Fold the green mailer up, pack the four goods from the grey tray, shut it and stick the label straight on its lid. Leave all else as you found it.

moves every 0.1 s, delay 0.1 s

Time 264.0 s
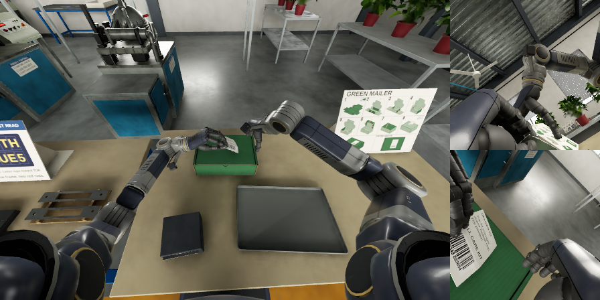C550 R532613357500600502473498596073t515503625i521591626m504591625r487592622l473589609e605584292 L501610348593537501463593500000t515460624i521448626m504449625r488451621l473451609e421616278 E500550

L500507499
L500513500
L500515500
L500515499
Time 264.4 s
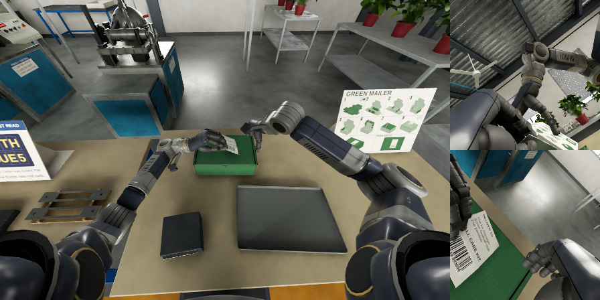C550 R532613357499600502473498596073t515503625i521591626m504591625r487592622l473589609e604585292 L501613348593537501463593499000t516460624i521448626m504450625r488451620l473451609e422617278 E500550

L500516498
L500514498
L500508499
hold
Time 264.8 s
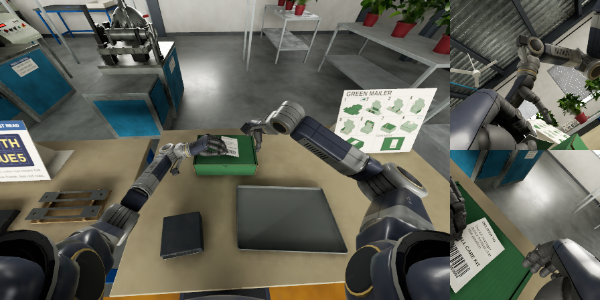C550 R532613357499600502473498596073t515503625i521591626m504591625r487592622l473589609e605585292 L501620348593537501463593500000t516460624i521448626m504450625r488452620l473451609e424618278 E500550

hold
hold
hold
hold
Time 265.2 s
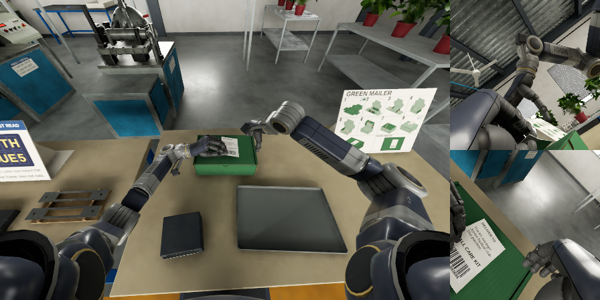C550 R532613357499600502473498596073t515503625i521591626m504591625r487592622l473589609e605585292 L501620348593538501462593499000t516460624i521448626m504450625r488452620l473451609e424618278 E500550

hold
hold
R482502501500507500500 Lt501485494i499511496m500504498r501503499
R465506504500514500500 L500499498t502475488i498516493m500506496r501504498
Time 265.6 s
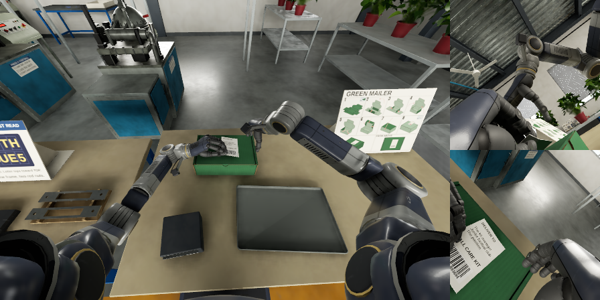C550 R531613357499600502474498597073t515503625i521591626m504591625r487592622l473589609e602585294 L501620348593537501463593499000t516460624i521448626m504450625r488452620l473451609e424618278 E500550

R458509505500517500500e460497531 L499499499t503473487i498517492m500507496
R461510504501516499500 Lt502472487i497517492m501507496
R475513502501510499500 Li495516493
R489517500500504500500 Li497517492
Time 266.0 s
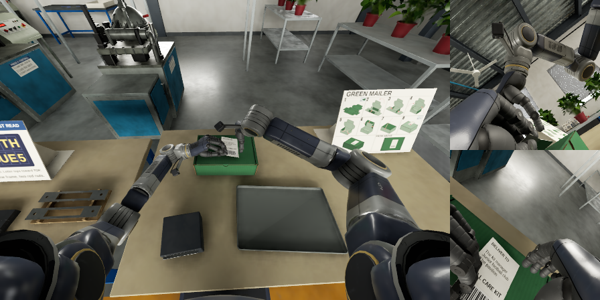C550 R516616359500600502495498600073t515503625i521591626m504591625r487592622l473589609e590584303 L501620348593537501463593499000t516459623i523449626m504451624r488452620l473451609e424618278 E500550

R498517499
R500514499
R500512499 Lt502474487i500520491
R501512499
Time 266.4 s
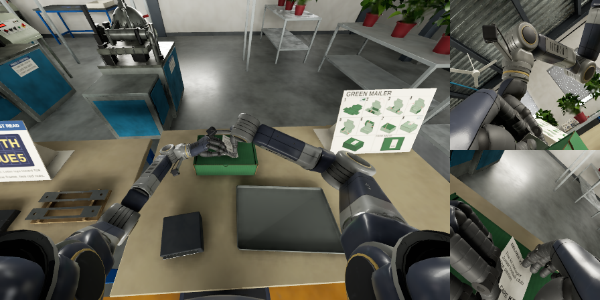C550 R513623360500600502499498600074t516502625i521591626m504591625r487592622l473589609e586588304 L501620348593538501462593500000t516459624i518449625m505450625r488451620l473451609e424618278 E500550

Rt499503500m500499500
R501510498t499509500i500497500m500498500 Lt502472486i500517492m500508496r501506497
Rt499510500
Ri500496500 Lt501478491i500512495m500506497r501504498
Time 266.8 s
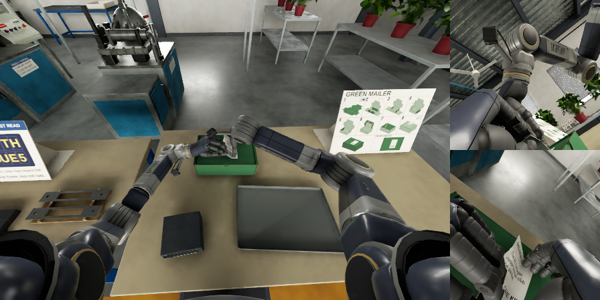C550 R513624360500600502499498600075t517501624i521591626m504590625r487592622l473589609e586588304 L502621348593538502462593500000t516460624i520450625m505450625r488450621l473451609e424618279 E500550

Rt499509501i500497500 L499498500t500492498i500504499m500502499r500502499
Rt499507501m500499501 L500496500t500501500i500499500m500499500r500499500l500499500
Rt499505500i500498500 L501496500t500502500i500498500m500498500r500498500l500497500
Rt498504500m500500501 L501496500t500502499i500493501m500496499r500497500l500496500
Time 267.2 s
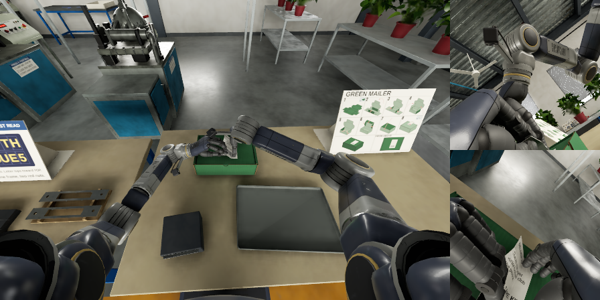C550 R513624360500600503499497600073t517502624i521591625m504590624r487592622l473589609e586588304 L502620348593537501463593500000t515462625i520450625m505449625r487449621l473451609e424618279 E500550

Rt498503500i500499500 L501496500t500502499i500494501m500495500r500496500l500495500
L501497500t500507499i500485500m500490500r500490500l500490500
Rt498502500 L500498500t500507500i500487501l500492500
L498499497t500506500i501491500r500493500l499491500
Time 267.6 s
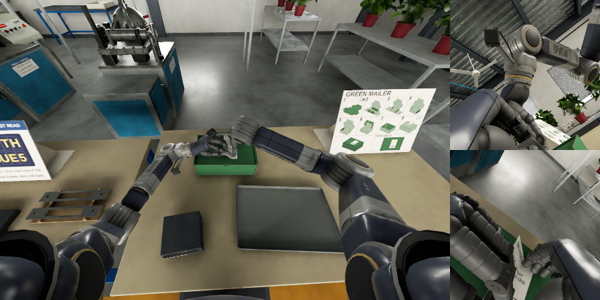C550 R513624360500600503499497600073t517502624i521591625m504590624r487592622l473589609e586589304 L502618348593537501463593500012t515469624i520443626m505441625r488442621l473442609e424618279 E500550

L487500482i501497500m499498501e490507482
Re502500499 L477500468t500501499i501500499l500496500e487512467
L481498473t506497499
Ri500501500 Lt502495500
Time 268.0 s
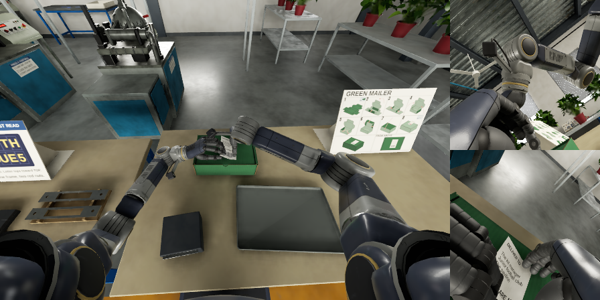C550 R513624360500600503499497600072t516502624i521590625m504589624r487592622l473590609e586588304 L497618342593538502462593500022t514475624i521438626m504438626r488437621l472435609e421621271 E500550

Rm500501501
Lt500496501
hold
Rt499501500
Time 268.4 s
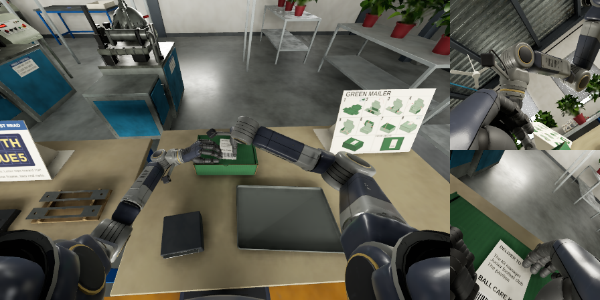C550 R513624360500600503499497600072t516503624i521590625m504589624r487592622l473590609e586588304 L495618340593537502463593500017t515470624i521438625m504438626r488437621l473435609e420621269 E500550

L500500500
L500501500
hold
hold
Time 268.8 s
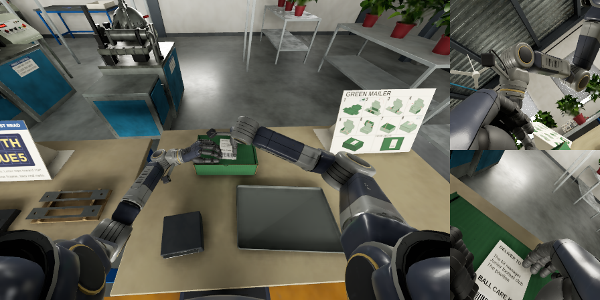C550 R513624360500600503499497600072t516502624i521590625m504589624r487592622l473590609e586588304 L495618340593537501463593500016t515469625i521438625m504438626r488437621l473435609e420621269 E500550

hold
R502505498 L483487500t500508500i500492500m500492500r500492500l500493500
R502502498 L466474501499499502500t500503500i500496500m500496500r500497500l500497500
R501501499 L458470502498496507500t500510500i500490500m500490500r500490500l500490500e477491492
R501501499499499500500 L458474503497492512500t500516500i500485500m500486500r500488501l500484500e472488489
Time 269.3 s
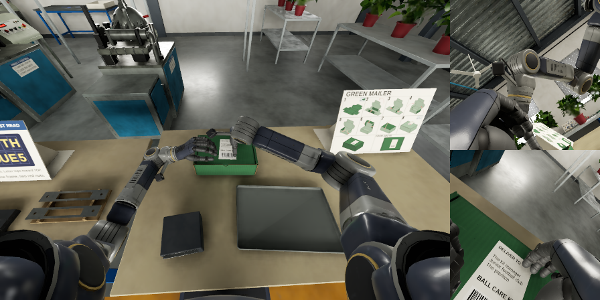C550 R513624360500600503498497600072t515503624i521590625m505589624r487592622l473590609e586587304 L488613340592539502461592499026t515474625i521433625m504433626r487432621l473430609e417620267 E500550

R501501498499497500500t500500501m499502501 L460480504496489517500t500523500i500478500m500483500r500479501l500481499
R500502498499497500500 L464484505495487519500m500484500r500483500l500487499
R500502499499497500500m500503501 L466486506494487520500m500489499
R500502499 L467487507494487520500l500498500e470474494
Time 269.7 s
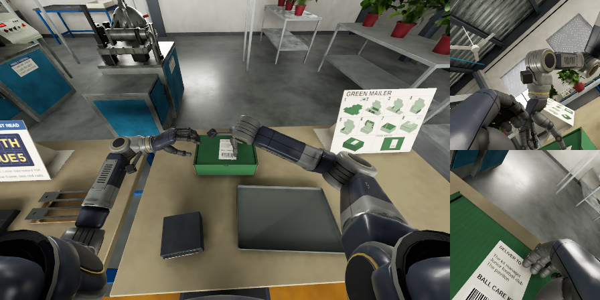C550 R513624360500600503496497600072t515503625i521591625m503589625r487592622l473590609e587587304 L470605342580559512442581486066t515494625i521412626m504415626r487413622l473411609e406615262 E500550

R500502499499498500500 L467488507495487520500l500498499e469470495
Rm501503501 L467488507495487520500
L467488507495486520500
Rt500500499m501504501 L470488507495487519500
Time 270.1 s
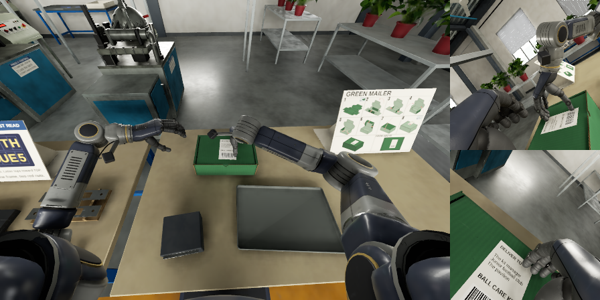C550 R513624360501600503494497600072t515503625i521591625m503590625r487592622l473590609e587587304 L454600345555581519426558467073t515497625i521410625m504409625r487409622l473410609e393602260 E500550

L482492504497492512500
Rm501504501 L494497501
Rt500499500
hold
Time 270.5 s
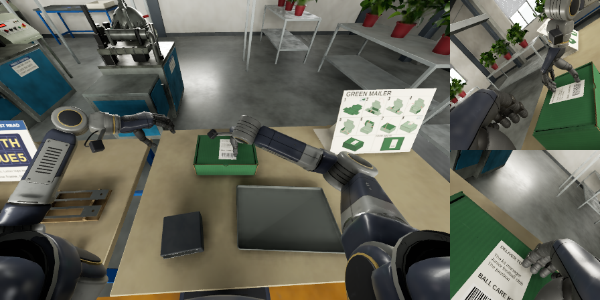C550 R513624360500600503494497600072t515503624i521591625m504590625r487592622l473590609e587587304 L445597348536591521422542454073t515497625i521410625m504409625r487409622l473411609e387593260 E500550

Rm501504501
hold
L502500499
Rm501504501
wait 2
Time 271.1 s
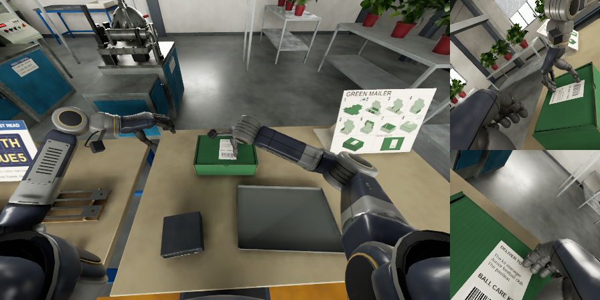C550 R513624360500600503494497600073t515503624i521591625m504591625r487592622l473590609e587587304 L445598348537591521422542455073t515497625i521410625m504409625r487409622l473411609e387594260 E500550

R499502498499501501500
R498503497499503501500
R497503496499503500500
R496503495499503500500
R493503496
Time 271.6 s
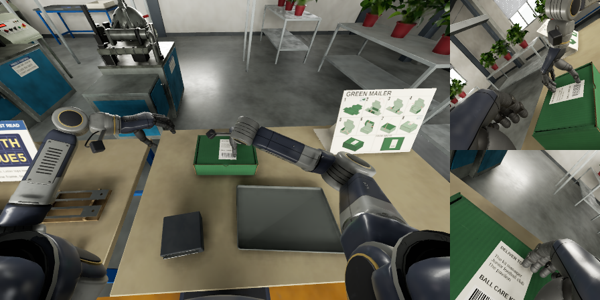C550 R512624359500600503498497600074t515503624i521591625m504593625r487592622l473590609e586588304 L445598347537591521422542455073t515497625i521410625m504409625r487409622l473411609e387594260 E500550

R490503497498500500500m501500500
R489503498m501498500
R488503498
R488503498m502497501
